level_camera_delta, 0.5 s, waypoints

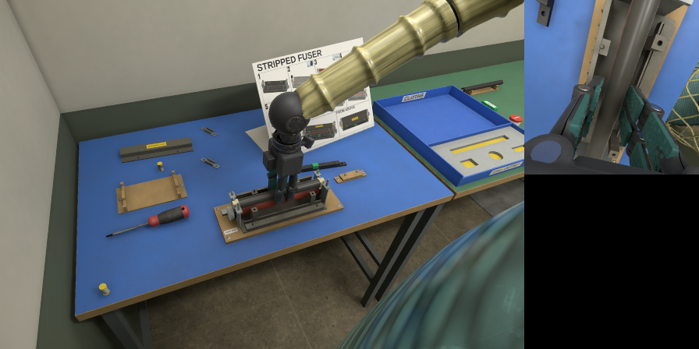R 66 600 568, -1 100 0, 36 1 -93, 32. Base. Camera 671, 2 69 72, 100 -3 0

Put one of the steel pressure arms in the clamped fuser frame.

R500499500 B500500500
